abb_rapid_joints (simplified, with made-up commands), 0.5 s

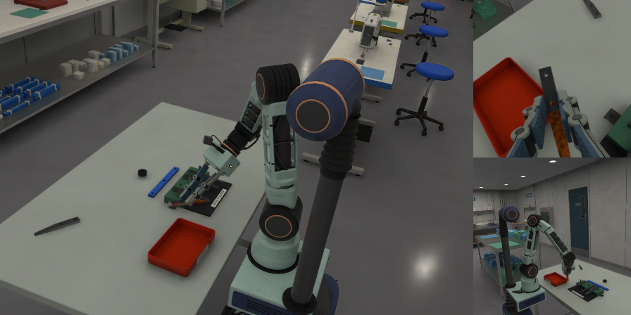R joints -6 9 -61 137 53 74 35, 330 -67 966, 39 62 -68, 84 -54 -1, 18. Torso joints 279. Base. Camera -122 1035 1828, 24 -83 -51, -93 -34 12
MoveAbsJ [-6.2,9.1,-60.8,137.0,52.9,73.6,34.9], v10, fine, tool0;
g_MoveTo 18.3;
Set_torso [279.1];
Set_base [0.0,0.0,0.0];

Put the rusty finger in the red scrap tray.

MoveAbsJ [-16.2,5.4,-52.7,134.3,40.0,73.2,35.5], v200, fine, tool0;
g_MoveTo 0.4;
Set_base [-0.1,-0.1,0.0];
